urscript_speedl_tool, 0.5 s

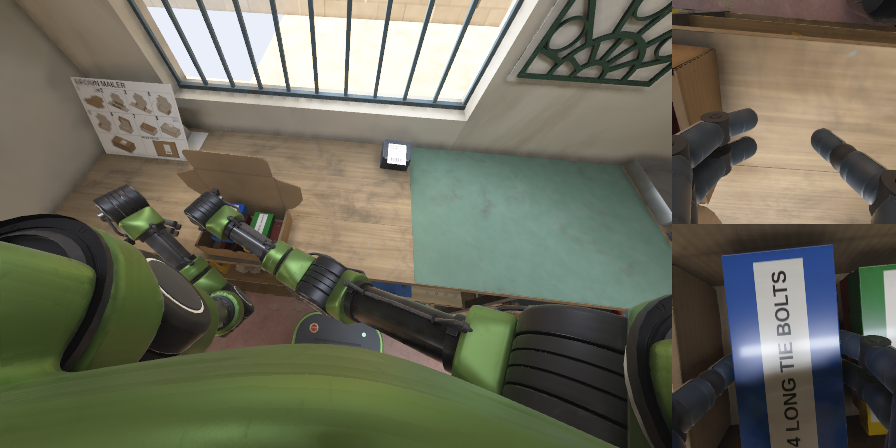R -371 684 367, 6 95 32, 99 -1 -15, 64, tips 0 -38 145, 12 42 147, -12 42 146. L -553 659 327, 3 99 16, -99 1 14, 39, tips 0 29 146, 12 -27 147, -12 -27 147. Base. Camera 781, 0 88 47, 100 0 0

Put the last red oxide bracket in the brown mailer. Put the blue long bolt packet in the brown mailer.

speedl(in_tool([-0.017, -0.001, 0.046, 0.00, 0.00, 0.00]), a=5) # right
rq_move(156) # right
set_thumb([0.000, 0.000, 0.000]) # right
set_index([0.000, 0.000, 0.000]) # right
set_middle([0.000, 0.000, 0.000]) # right
speedl(in_tool([0.000, 0.000, 0.000, 0.00, 0.00, 0.00]), a=5) # left
rq_move(177) # left
set_thumb([0.000, 0.000, 0.000]) # left
set_index([0.000, 0.000, 0.000]) # left
set_middle([0.000, 0.000, 0.000]) # left
set_base([0.000, 0.000, 0.000])
